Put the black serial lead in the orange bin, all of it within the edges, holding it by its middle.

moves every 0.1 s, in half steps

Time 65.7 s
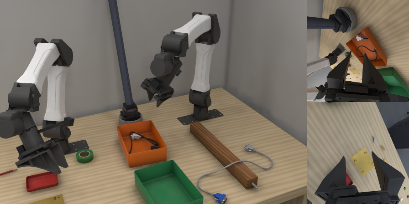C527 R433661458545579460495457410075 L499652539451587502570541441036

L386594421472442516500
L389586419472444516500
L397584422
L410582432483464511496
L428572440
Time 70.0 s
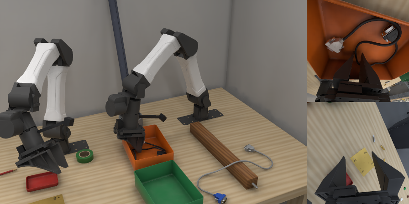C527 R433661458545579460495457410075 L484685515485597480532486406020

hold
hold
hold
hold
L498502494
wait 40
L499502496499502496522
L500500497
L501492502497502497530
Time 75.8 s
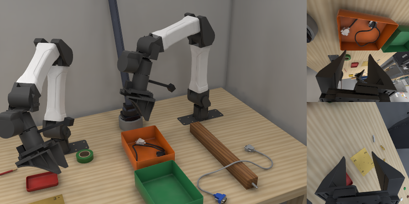C527 R433661458545579460495457410075 L492652522473590465532474409064

L603414559482506500500
L588440551486506496503
L565466536
L545488525495504491500
hold
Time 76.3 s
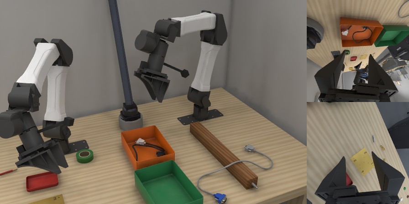C527 R433661458545579460495457410075 L503640529470586458532467411067

hold
hold
hold
hold
hold
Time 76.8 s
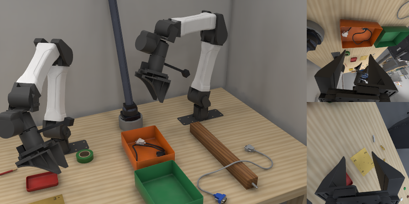C527 R433661458545579460495457410075 L504641529471586458531467411067

hold
hold
hold
hold
hold
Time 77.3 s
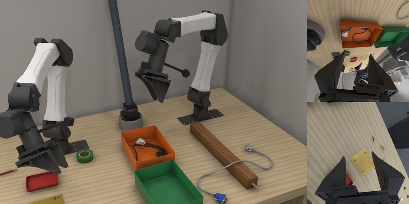C527 R433661458545579460495457410075 L504641529471586458531467411067

done
